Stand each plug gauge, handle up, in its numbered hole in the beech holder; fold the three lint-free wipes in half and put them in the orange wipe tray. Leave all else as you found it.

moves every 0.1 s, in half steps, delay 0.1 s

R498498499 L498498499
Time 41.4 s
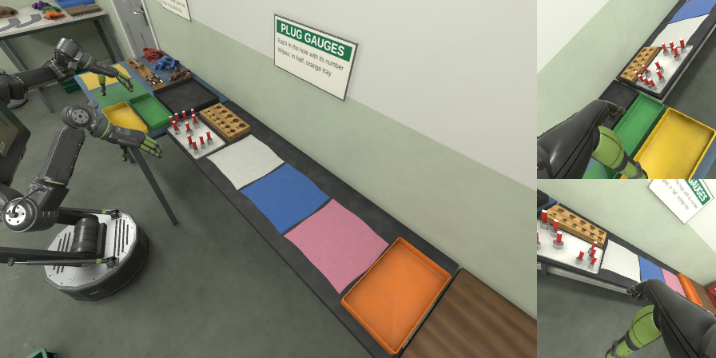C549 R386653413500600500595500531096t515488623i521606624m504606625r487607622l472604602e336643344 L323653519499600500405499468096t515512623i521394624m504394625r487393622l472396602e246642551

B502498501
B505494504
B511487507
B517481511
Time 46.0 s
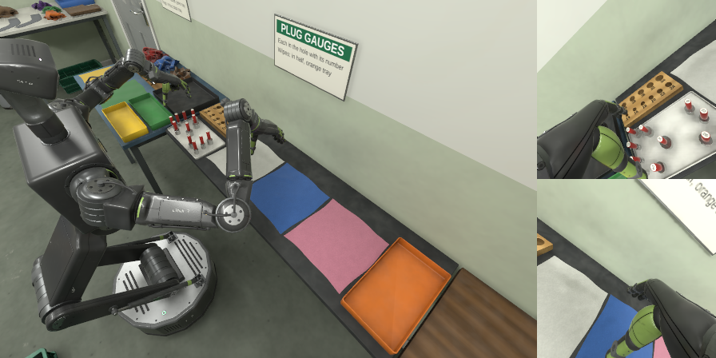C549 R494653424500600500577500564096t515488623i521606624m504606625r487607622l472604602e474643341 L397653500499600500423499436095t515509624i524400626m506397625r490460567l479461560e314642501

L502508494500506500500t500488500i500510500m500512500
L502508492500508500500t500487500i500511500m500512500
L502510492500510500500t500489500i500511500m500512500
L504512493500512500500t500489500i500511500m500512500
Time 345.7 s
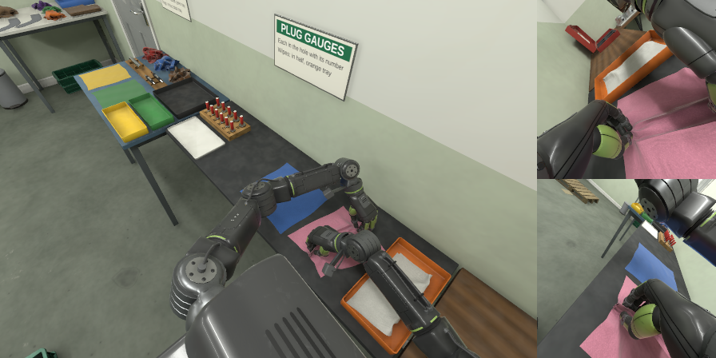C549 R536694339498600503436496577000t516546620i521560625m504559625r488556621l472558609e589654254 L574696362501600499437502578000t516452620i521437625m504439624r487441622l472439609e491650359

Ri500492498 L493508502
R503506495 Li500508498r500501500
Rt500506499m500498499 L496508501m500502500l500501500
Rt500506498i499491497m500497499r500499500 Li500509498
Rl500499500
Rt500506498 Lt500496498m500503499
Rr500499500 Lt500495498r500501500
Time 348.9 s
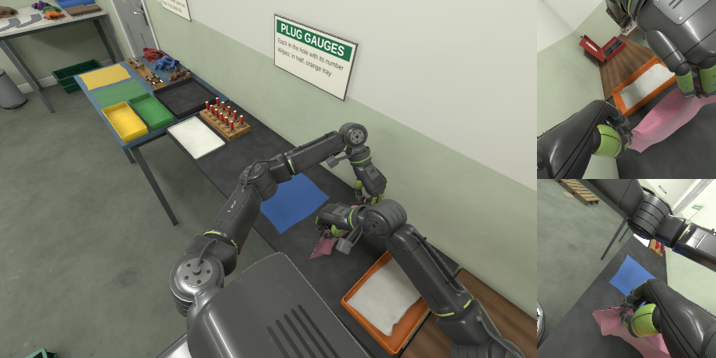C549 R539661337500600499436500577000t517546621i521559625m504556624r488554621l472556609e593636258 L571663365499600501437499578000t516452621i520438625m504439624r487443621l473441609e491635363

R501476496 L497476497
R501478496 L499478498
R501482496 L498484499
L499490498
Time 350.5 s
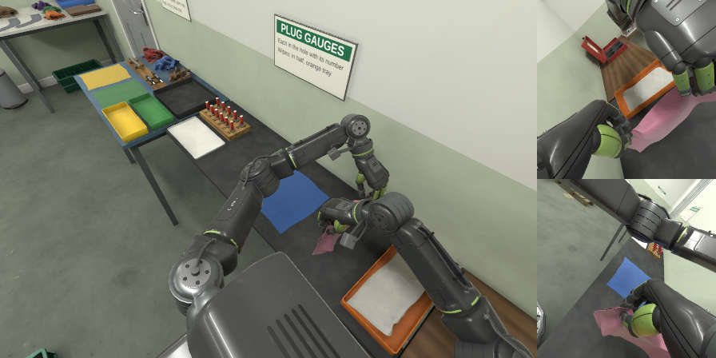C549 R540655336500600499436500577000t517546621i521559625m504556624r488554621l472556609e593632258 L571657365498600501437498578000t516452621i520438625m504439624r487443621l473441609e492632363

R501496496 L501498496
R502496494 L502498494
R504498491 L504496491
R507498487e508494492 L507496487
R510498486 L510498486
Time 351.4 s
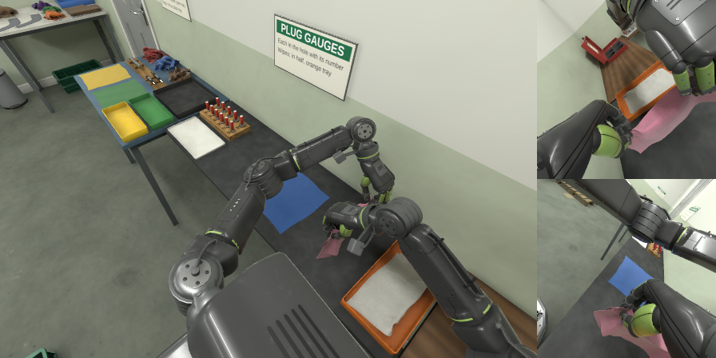C549 R543655332500600500436500577000t517546621i521559625m504556624r488554621l472556609e596632254 L574657362498600501437498577000t516452621i520438625m504439624r487443621l473441609e495632362

R519498474 L521498474
R522498473 L522496473
R522498471 L522496473
R524498471 L524498471
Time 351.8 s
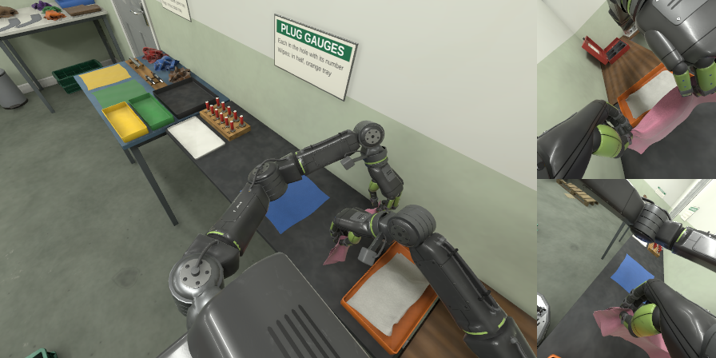C549 R547655327500600500436500577000t517546621i521559625m504556624r488554621l472556609e600633249 L579657357499600501436498577000t516452621i520438625m504439624r487443621l473441609e498632361

R524498471 L525498469
R524498471 L525498469
R525498469 L525498469e521492489
R525502469 L522500471
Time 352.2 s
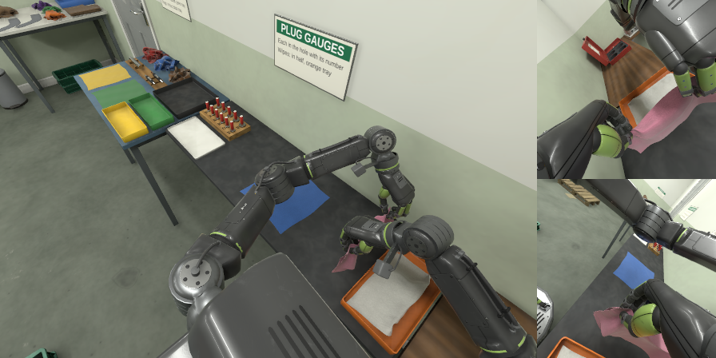C549 R553655321500600500436500577000t517546621i521559625m504556624r488554621l472556609e603635243 L584657351499600501436498577000t516452621i520438625m504439624r487443621l473441609e503632358

R522504471 L522502471
R522506471 L522506471
R522508471 L523510469
R522512473 L522512471
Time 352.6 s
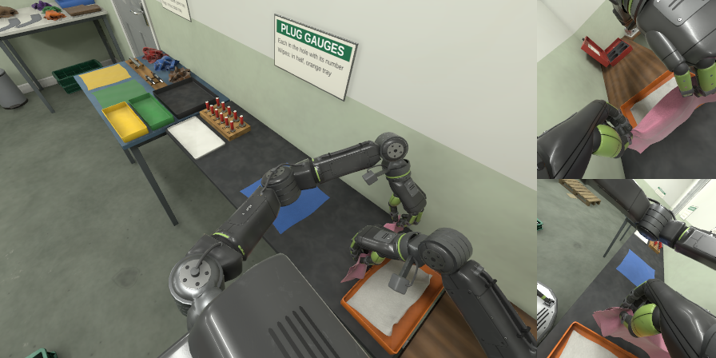C549 R558656315500600500436500577000t517546621i521559625m504556624r488554621l472556609e606637236 L590658344499600502436498577000t516452621i520438625m504439624r487443621l473441609e507632356

R519514474 L520514472
R517518475 L519518476
R514524479 L516522477
R512530485 L510526484
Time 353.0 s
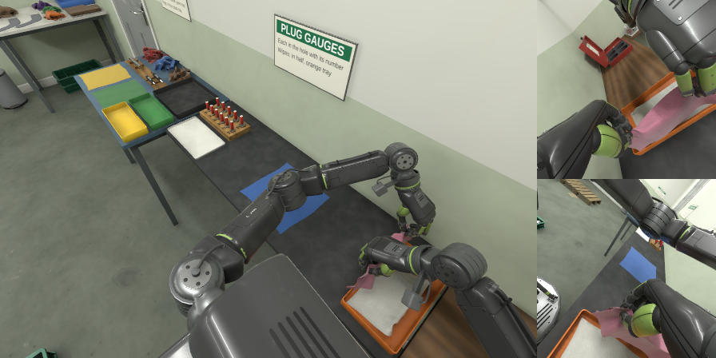C549 R563660310500600500436500577000t517546621i521559625m504556624r488554621l472556609e608639229 L594662338499600502436498577000t516452621i520438625m504439624r487443621l473441609e511633353

R507532487 L507530487
R507532487 L507532487
R510530486e502514476 L510530486
R514524479502500501500e504508468 L513526481
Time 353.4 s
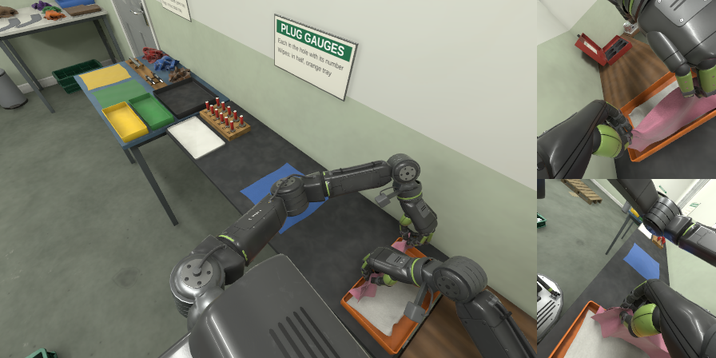C549 R566667307500600500436500577000t517546621i521559625m504556624r488554621l472556609e609644224 L597669335499600502436498577000t516452621i520438625m504439624r487443621l473441609e512637351

R517518475 L517520475
R519518474 L519518474
R519516474 L519518476498500499500
R519518476 L519518476
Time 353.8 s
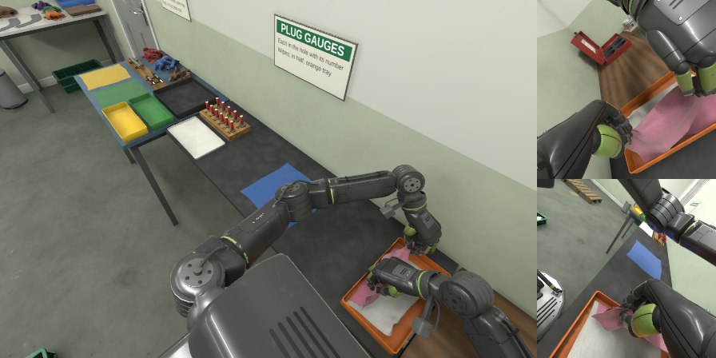C549 R570672302500600500436499577000t517546621i521559625m504556624r488554621l472556609e610646217 L601674331499600502436498577000t516452621i520438625m504439624r487443621l473441609e515639348

R516520477 L517518475
R516520477 L516520477501500498500
R516520477 L516522477
R516522479 L516522479
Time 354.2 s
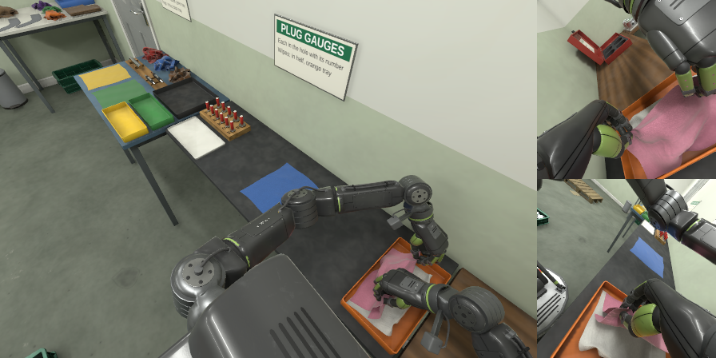C549 R574677297500600500436499577000t517546621i521559625m504556624r488554621l472556609e610648210 L605679325499600501436499577000t516452621i520438625m504439624r487443621l473441609e519641344

R513522481 L513522481
R513522483 L513522483
R510522484 L510520484
R510520486 L508520486
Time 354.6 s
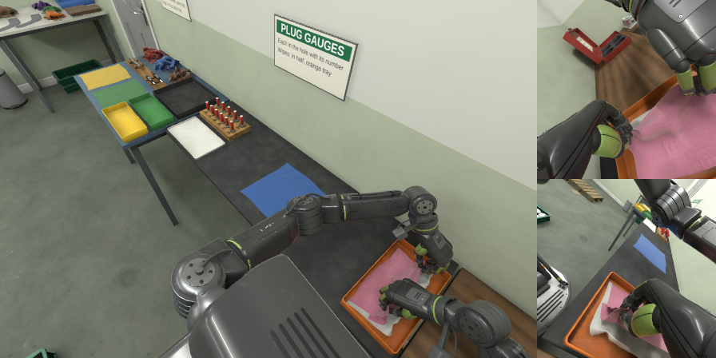C549 R578682292500600500436499577000t517546621i521559625m504556624r488554621l472556609e609650204 L609684321499600501436499577000t516452621i520438625m504439624r487443621l473441609e522643340

R507518487 L507518487
R504516491 L506516491
R504514493 L504514493
R504512493 L502512494
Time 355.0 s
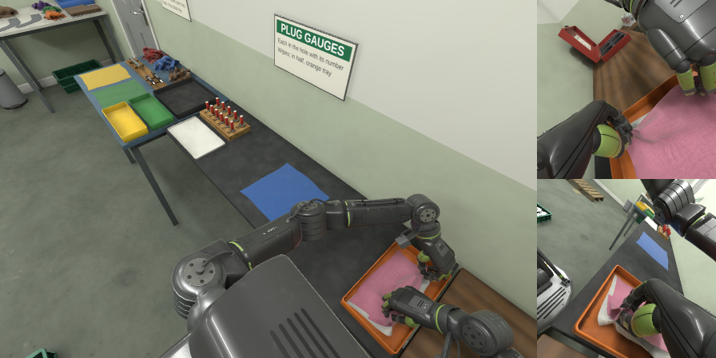C549 R580687290500600501436499577000t517546621i521559625m504556624r488554621l472556609e609652200 L611689318500600501436499577000t516452621i520438625m504439624r487443621l473441609e524645337

R502510494 L501508496
R501506498 L501504498
R498502499 L499502498
hold
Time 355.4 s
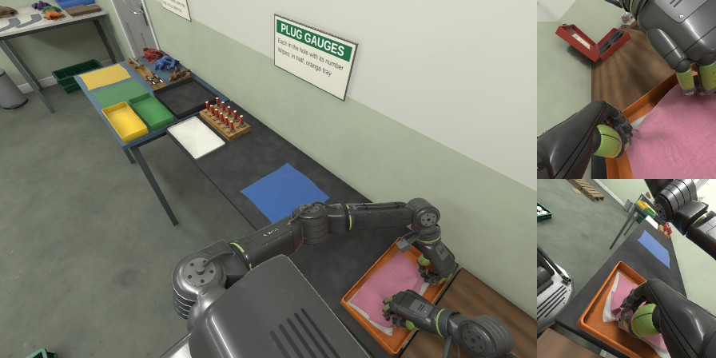C549 R581689289500600500436499577000t517546621i521559625m504556624r488554621l472556609e608652198 L612691317500600501436499577000t516452621i520438625m504439624r487443621l473441609e525646336

hold
R498498499
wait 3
R496498501 L496498501
R495498503 L495498503
R495498503
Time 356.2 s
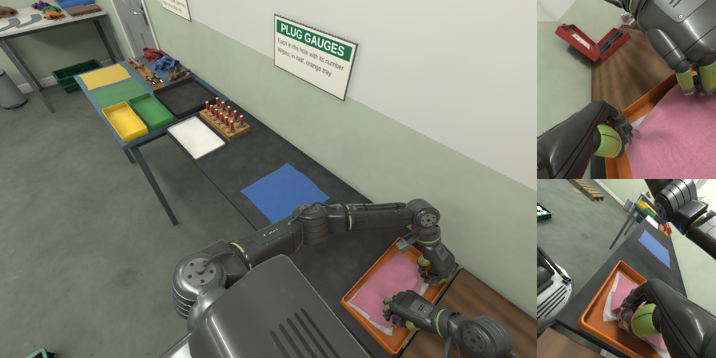C549 R581690288500600500436499577000t517546621i521559625m504556624r488554621l472556609e608653198 L612692317500600501436499577000t516452621i520438625m504439624r487443621l473441609e525646336

hold
hold
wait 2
R496494501 L496494501e499492504
R495490503 L495490503
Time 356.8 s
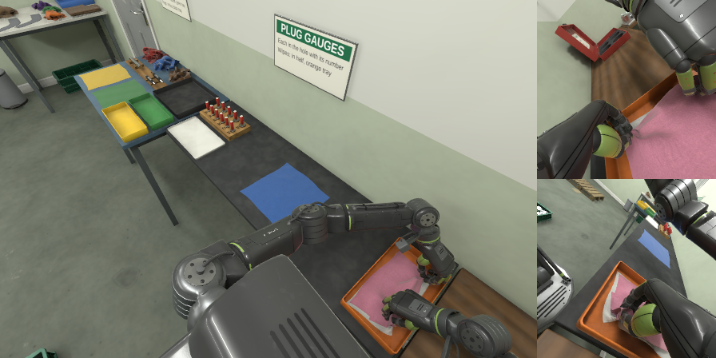C549 R581690289500600500436499577000t517546621i521559625m504556624r488554621l472556609e608653198 L612692317500600501436499577000t516452621i520438625m504439624r487443621l473441609e525646336

R492484506 L492482506
R492478508 L490476508
R489470512 L487470511
R486464513 L486466513
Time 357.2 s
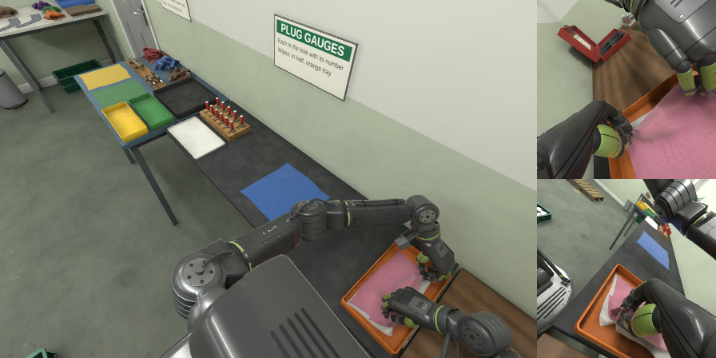C549 R580687290500600500436499577000t517546621i521559625m504556624r488554621l472556609e609652200 L611689319500600501436499577000t516452621i520438625m504439624r487443621l473441609e524644338

R486460515 L483460516
R483456518 L481454518
R480452522 L480452520
R477452523 L478450521
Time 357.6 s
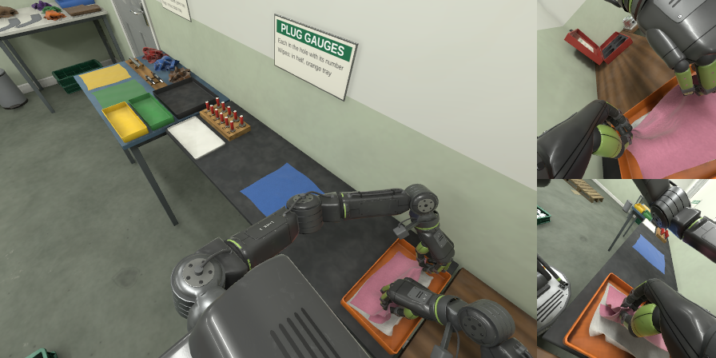C549 R577678293500600500436499577000t517546621i521559625m504556624r488554621l472556609e610649205 L608680322500600501436499577000t516452621i520438625m504439624r487443621l473441609e521641342

R477452525 L475450524
R476452527502500501500e504472538 L475452526
R474452528e502472540 L474452528
R474454528 L472454528
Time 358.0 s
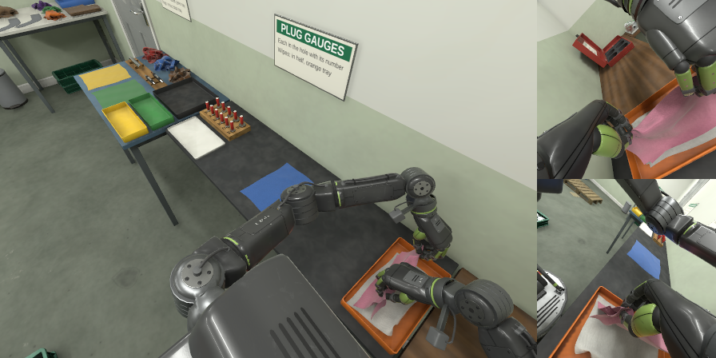C549 R572668299499600501436499577000t517546621i521559625m504556624r488554621l472556609e611644214 L604670328500600501436499577000t516452621i520438625m504439624r487443621l473441609e518637346

R472456530 L471456532
R469460533 L469460533
R468464537 L468464535
R468470537 L466470537e476482521
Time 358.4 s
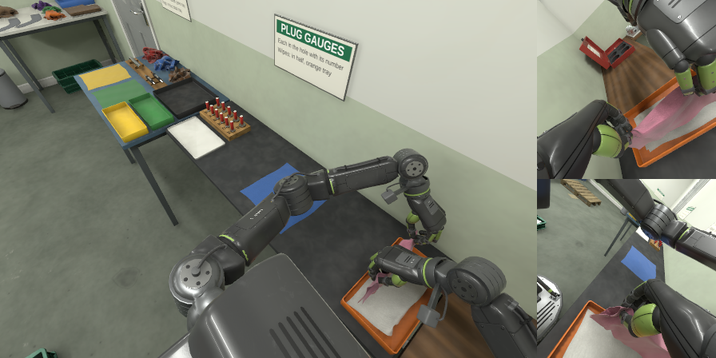C549 R566659306499600501436499577000t517546621i521559625m504556624r488554621l472556609e610639224 L598661335500600501436499577000t516452621i520438625m504439624r487443621l473441609e514633351

R465478540 L463476540
R462484542 L462484542
R460490543 L462490542
R462496544 L460496543
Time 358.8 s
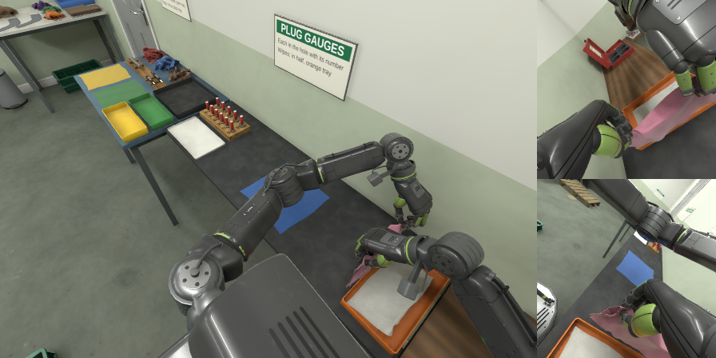C549 R559654315499600501436499577000t517546621i521559625m504556624r488554621l472556609e607635236 L590656344500600501436499577000t516452621i520438625m504439624r487443621l473441609e507631356

R462498542 L460498543
R462498542 L462498542
R462498542 L462498542
R462498542 L462498542
